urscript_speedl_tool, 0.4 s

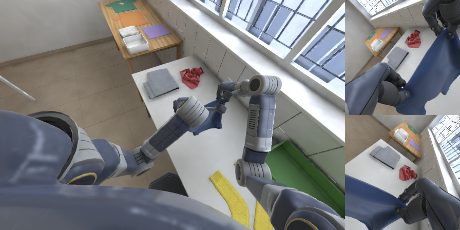R 234 503 388, 0 100 0, -34 0 94, 5, tips 17 31 124, 23 51 126, 7 50 126, -13 48 122, -27 49 109. L 60 501 302, 0 100 0, 8 0 -100, 3, tips 16 -34 125, 21 -53 126, 1 -50 127, -13 -48 122, -27 -49 109. Base. Head 17 59. Camera 1619, 0 86 52, 100 0 0

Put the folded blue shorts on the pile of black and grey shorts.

speedl(in_tool([0.001, 0.002, 0.000, 0.00, 0.00, 0.00]), a=5) # right
rq_move(255) # right
set_thumb([0.000, 0.000, 0.000]) # right
set_index([0.000, 0.000, 0.000]) # right
set_middle([0.000, 0.000, 0.000]) # right
set_ring([0.000, 0.000, 0.000]) # right
set_little([0.000, 0.000, 0.000]) # right
speedl(in_tool([-0.002, -0.002, 0.000, 0.00, 0.00, 0.00]), a=5) # left
rq_move(255) # left
set_thumb([0.000, 0.000, 0.000]) # left
set_index([0.000, 0.000, 0.000]) # left
set_middle([0.000, 0.000, 0.000]) # left
set_ring([0.000, 0.000, 0.000]) # left
set_little([0.000, 0.000, 0.000]) # left
set_base([0.025, 0.102, -0.093])
set_head([0.00, 0.00])
